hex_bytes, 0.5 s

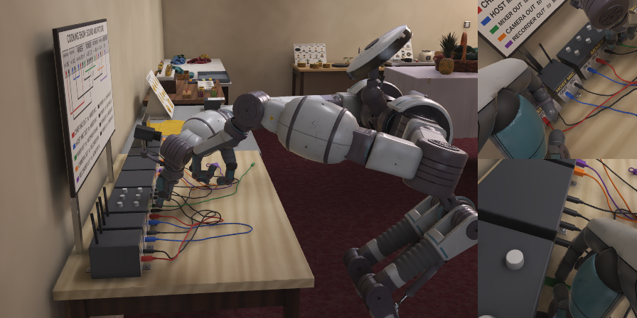R -273 670 1571, -28 95 -17, 2 18 98, 0, tips 23 46 133, 28 71 135, 9 56 79. L -70 472 1259, 0 100 0, 96 0 -29, 7, tips 24 -38 133, 26 -78 136, 8 -54 93. Base. Camera 702, 0 30 95, 100 0 0

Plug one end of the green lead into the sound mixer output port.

800800800800800800F827F779F8107F6860811800800800800800800800800800EF9800800800800800800800800800800800800
